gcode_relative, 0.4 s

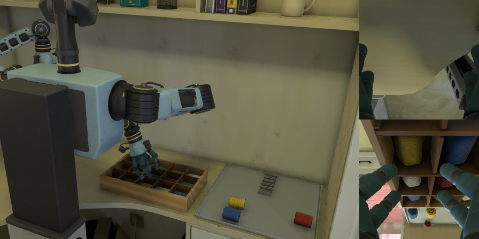R 309 -127 104, 1 -42 -91, 100 2 0, 47, tips 19 -32 131, 19 31 131, -19 31 131, -19 -31 131. L 311 342 394, 0 0 -100, 0 -100 0, 112, tips 19 66 131, 19 -66 131, -19 -66 131, -19 66 131. Base. Camera -772 -703 808, 86 36 -37, 40 -92 3

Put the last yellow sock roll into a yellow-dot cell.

T1 G91 G1 X16.3 Y-91.1 Z-3.0 A-0.1 B-0.1 C1.3 S46.9
